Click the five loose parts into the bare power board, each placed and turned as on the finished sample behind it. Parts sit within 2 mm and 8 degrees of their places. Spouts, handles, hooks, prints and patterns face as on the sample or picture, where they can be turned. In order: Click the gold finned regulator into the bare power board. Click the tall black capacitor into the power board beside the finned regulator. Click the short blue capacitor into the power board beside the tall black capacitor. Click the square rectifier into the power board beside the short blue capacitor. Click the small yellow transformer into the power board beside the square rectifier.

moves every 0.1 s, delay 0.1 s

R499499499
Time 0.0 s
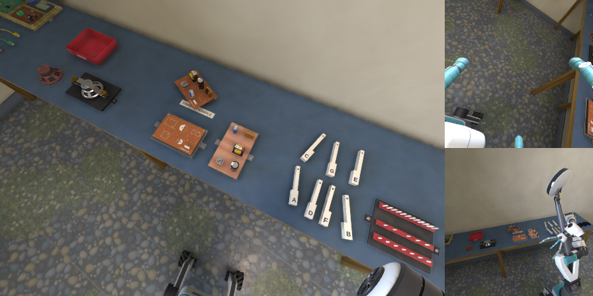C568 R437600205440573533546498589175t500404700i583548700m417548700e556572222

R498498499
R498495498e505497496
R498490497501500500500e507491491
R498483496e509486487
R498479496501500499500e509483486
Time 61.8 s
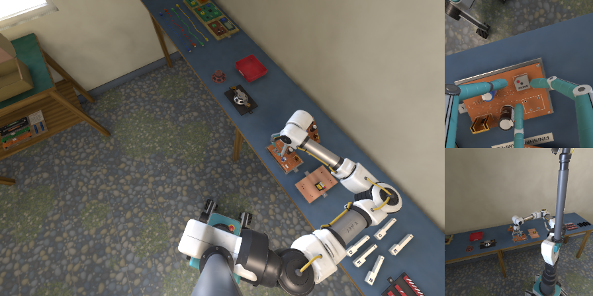C568 R576733344500600500525500597048t500470700i527515700m474515700e627659267

R538489464500516500500e522492455
R545495457500519499500
R549498453500521499500
R549499451500522500500
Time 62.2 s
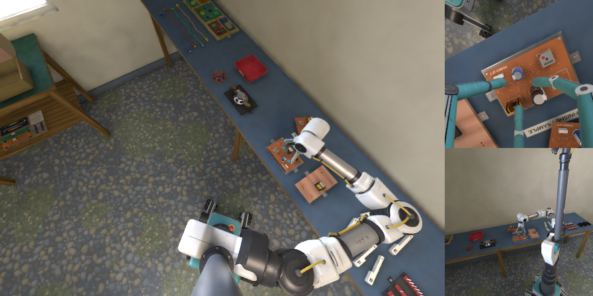C568 R589731332500600501543499590050t500469700i527516700m473516700e633657254

R550499451499522500500
R550499451499522500500
R550499452499522500500
R548499453500521500500
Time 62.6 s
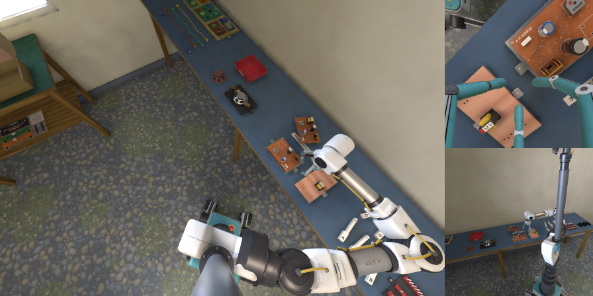C568 R607731315500600501566500575050t500469700i527516700m473516700e638656231

R544501457500519499500
R537504463500516499500
R527506473499512499500
R517507483499508500500
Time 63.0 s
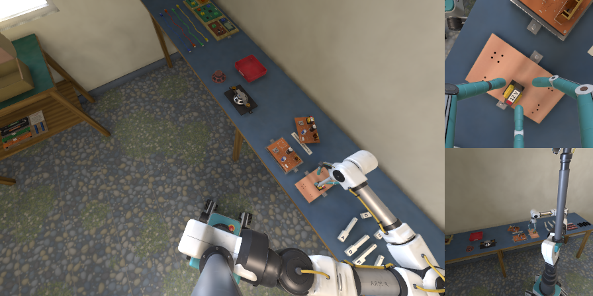C568 R622732300500600501581499558050t500469700i527516700m473516700e638655211

R508506492
R503504497500502500500
hold
hold
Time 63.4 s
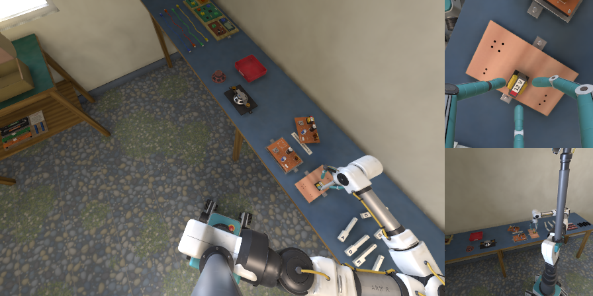C568 R626734297500600500584500554050t500469700i527516700m473516700e638654206

hold
R498500499
R498502500
R498505500
R498508500
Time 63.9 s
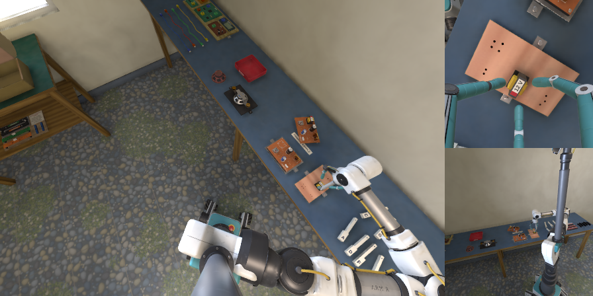C568 R626735297500600500584500553050t500469700i527516700m473516700e638654206

R498511499
R498513499
R499511500
R499508500
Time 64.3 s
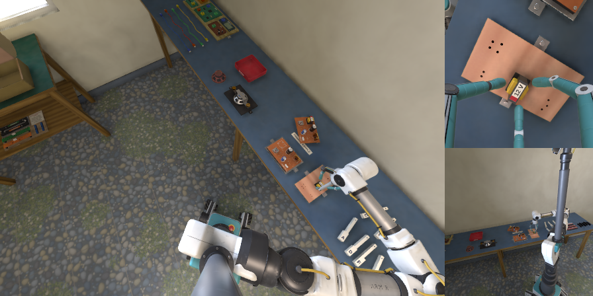C568 R626739297500600500584500554050t500469700i527516700m473516700e638655207

R499504500
hold
hold
R499499499
hold
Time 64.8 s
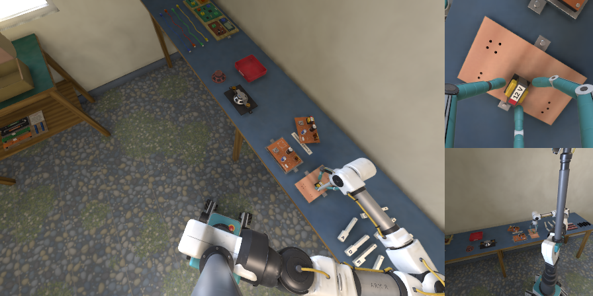C568 R626741297500600500585500553050t500469700i527516700m473516700e638656207

Rt500504500i497498500m503498500
Rt500506500i495497500m505497500
Rt500506500i495497500
Rt500506500i495497500m505497500
Rt500506500i495497500m505497500
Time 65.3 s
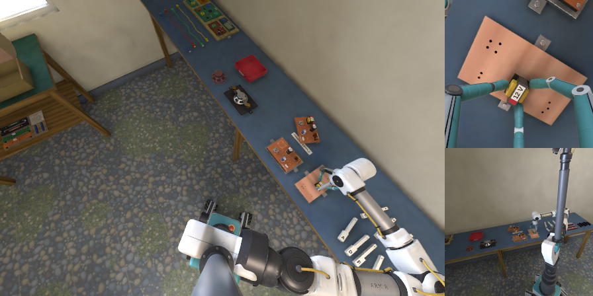C568 R626741297500600500584500553038t500476700i522513700m478513700e638656207

Rt500501500i495497500m505497500
Rt500502499i498499499m501499499
Rt500515495i484490494m515490494
Rt500528490i470482486m530482486
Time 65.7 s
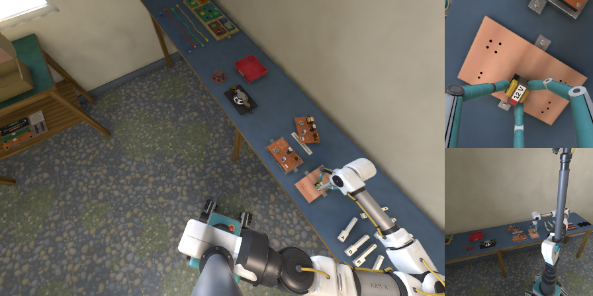C568 R626742297500600500585500553029t500479699i517511699m482511699e638656207

Rt500536485i460475479m541475479
Rm539476479
R499497500i462475479m539475479
R499496500t500533487
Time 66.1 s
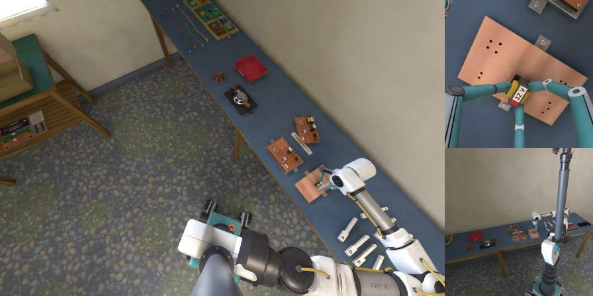C568 R626742297500600500585500553026t500481698i516511699m484511699e638656207

R499493500
R499490499
R499484499
R498478500500499500500
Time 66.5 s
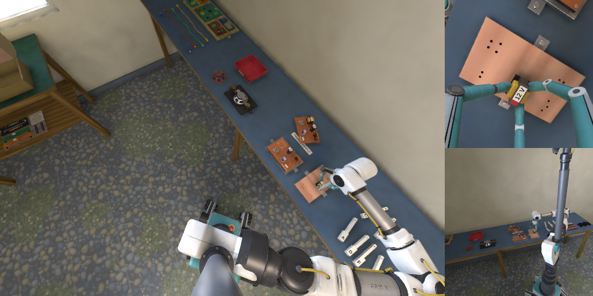C568 R626740297500600500585500553026t500481698i516511699m484511699e638655207

R497472502500496500500
R494468505500491500500i462474479m538474479
R489471511500482500500
R484478518500472500500e503495520
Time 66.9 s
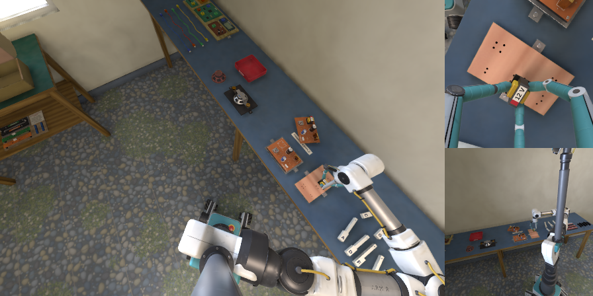C568 R624729299500600500579500562026t500481698i516511699m484511699e638654208

R480487526500461499500e503497529
R477493531500454499500
R474497532500450500500
R474498533500448500500
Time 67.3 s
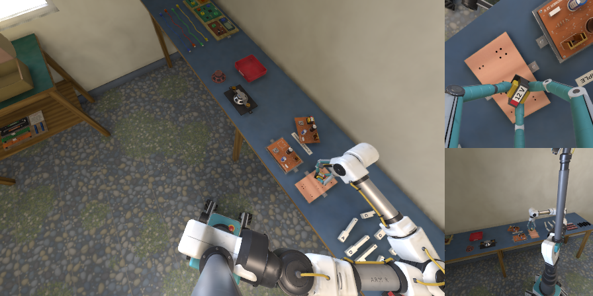C568 R618726308500600500544500590026t500481698i516511699m484511699e639653216

R473498533500448500500i463473479m537473479
R474498533500448500500
R474498533500448500500
R474498533501448500500e493501539
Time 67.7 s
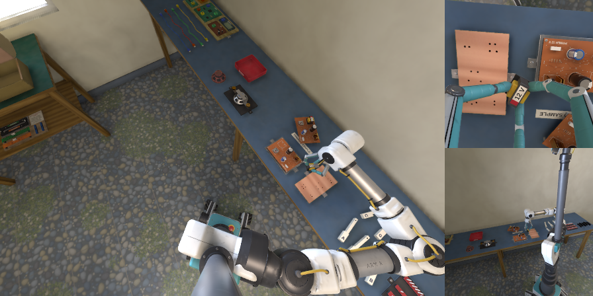C568 R609726319500600500481500598026t500481698i516510699m484510698e638654231

R473498533501448500500e492500538
R473498533501448500500e491499537
R474499533501448499500
R474498533501448499500
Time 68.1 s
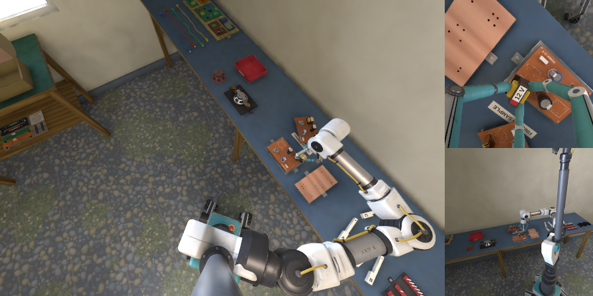C568 R600726332499600500425500567026t500481698i516510699m484510698e636655245

R474498532500448499500
R474498532500448500500
R474498533500448500500e484500535
R474499533501449500500e483499534
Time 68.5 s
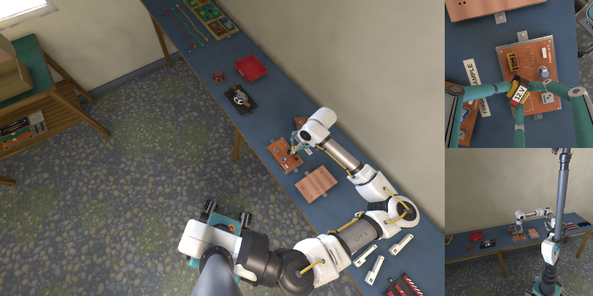C568 R591726344500600500400500508026t500481698i516510699m484510698e631655259

R477503529501454500500t500532487i464472479m537472479
R480510524501462500500
R486518516500473500500
R491522509501483500500
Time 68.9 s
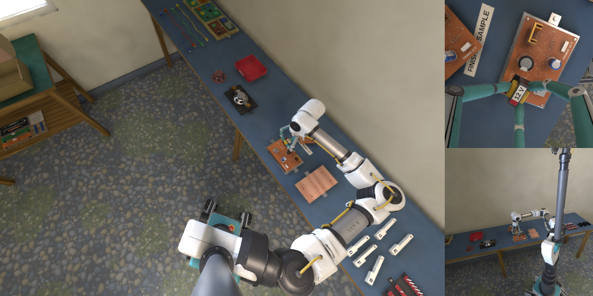C568 R584729354500600500410500456026t500480698i516509699m484510698e625656270

R496520504
R498516500
R499509500
R499505499
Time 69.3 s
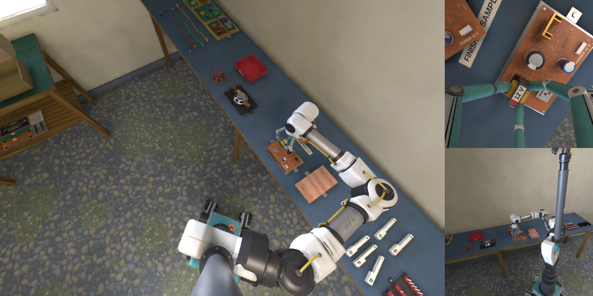C568 R583736356500600500416500446026t500480698i516509699m484510698e623660273

Rm535472479
hold
hold
R499499500499500500500
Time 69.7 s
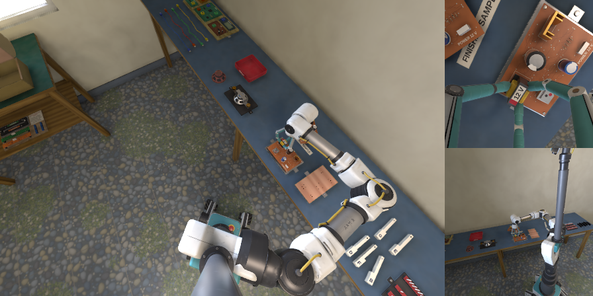C568 R583737356500600501415500447026t500479698i516509698m484509698e623660272

Ri465473480
R499500500
R499501500499500501500
R499502499
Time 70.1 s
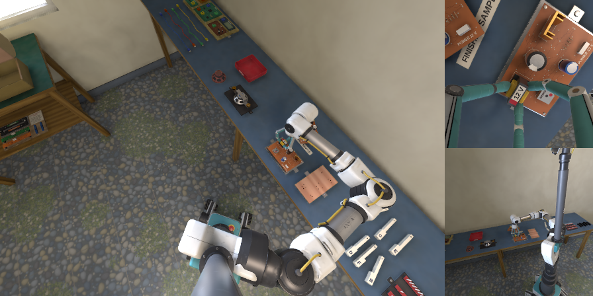C568 R583738356499600499415499447026t500479698i516509698m484509698e623660273

R499502500
R499503499
R499504499
R499504499
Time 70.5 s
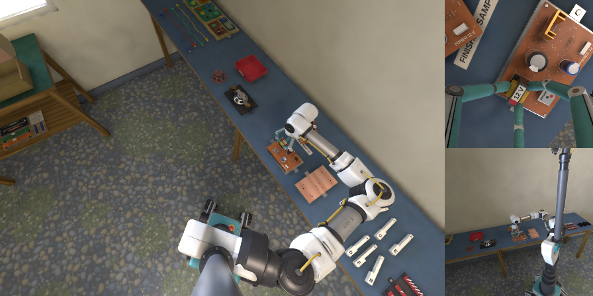C568 R583739356498600499415498447026t500479698i516509698m484509698e623661273

R499502500
R499501500
hold
hold
R499503499i466473480m535472480
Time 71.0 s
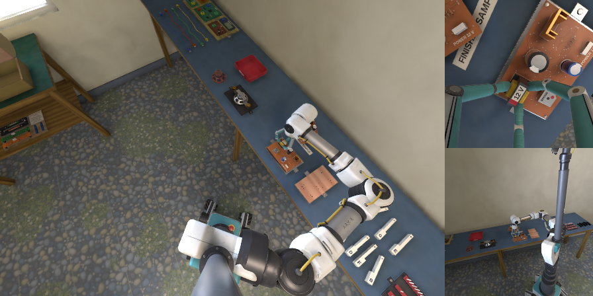C568 R583740356499600499415498447026t500479698i516509698m484509698e623662274

R499505499
R498509499
R498513499
R498517498
R498519498t500535486i461478480m539478480
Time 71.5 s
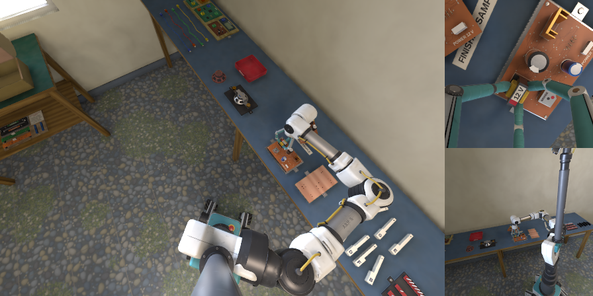C568 R583741357499600500415499447025t500479698i516508698m484509698e623662274

R498520498
Re499505501
R498517498
R498515498
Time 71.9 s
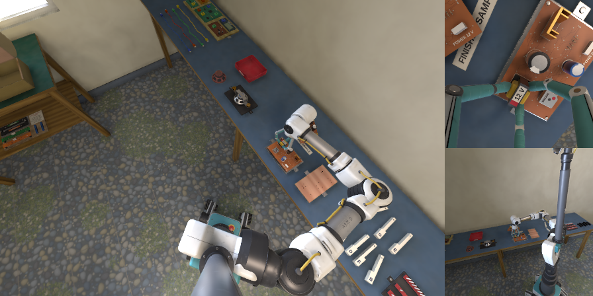C567 R584741358499600500415499447025t500480697i516510697m485510697e623663275

R498509498
R498503498
R498500498
R498497498
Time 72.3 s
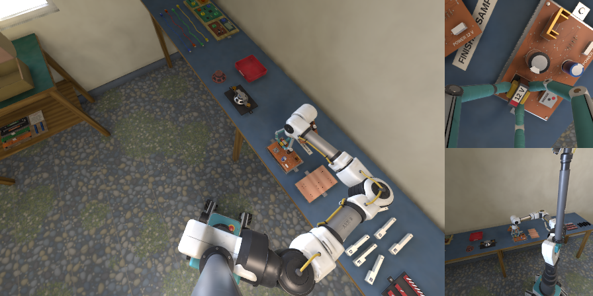C568 R584741357499600499415499447025t500480697i516510698m485510698e623662275

R498497498
hold
hold
R498498499t500517495i479488492m521488492
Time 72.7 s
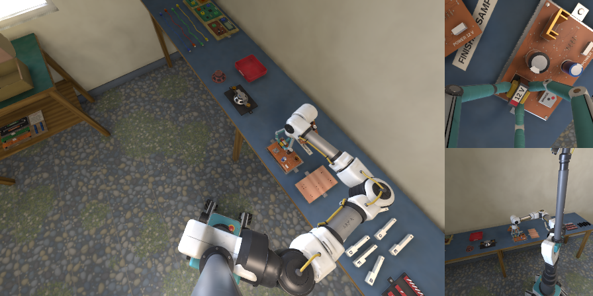C568 R583740356498600499415498447025t500480697i516510698m484510698e623661273

R498499499t500501500i500500501m501500500
Rt500499500i501500500m499500500
Rt500499500i501500500m499501500
Rt500499499i501501499m499501499
Rt500499500i502501500m498501500
R499497499t500490500i510505500m490505500
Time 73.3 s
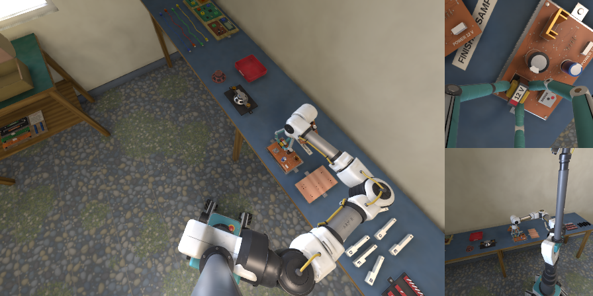C568 R583740356498600499415498447031t500477698i518511699m482512698e623661273

R499495499t500482502i514508501m485507501
R499490499t500487502i511506501m489506501
R499486499t500496501
R502480498501500499500
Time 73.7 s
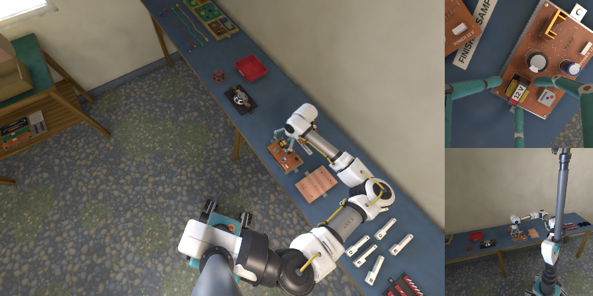C568 R583739356498600499415498447062t500461699i531518699m469518699e623661273

R505475494502500498500m499500500
R514472487505500496500
R524471479508500494500
R537474469512500491500e528489447
